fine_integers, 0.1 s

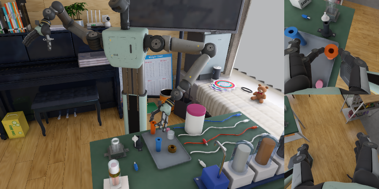R 359 -491 544, 68 -6 -73, 18 -95 24, 126, tips 0 -75 145, 23 74 147, 0 74 147, -23 74 147. L 414 280 101, 56 -53 -64, -69 -72 0, 33, tips 0 26 145, 23 -86 141, 0 -25 146, -23 -86 141. Base. Camera 1361 438 838, -85 -21 -48, -23 97 -1
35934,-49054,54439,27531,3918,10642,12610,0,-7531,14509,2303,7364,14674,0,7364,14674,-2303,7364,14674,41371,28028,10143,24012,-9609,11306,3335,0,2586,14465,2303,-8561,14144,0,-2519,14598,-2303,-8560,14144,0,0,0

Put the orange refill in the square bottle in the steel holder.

35945,-49062,54433,27534,3919,10634,12610,0,-7528,14510,2303,7360,14675,0,7360,14675,-2303,7360,14675,42210,27211,12262,23899,-9764,11255,1836,0,1509,14162,2303,-8077,14436,0,-928,14103,-2303,-8076,14437,3,-3,-2
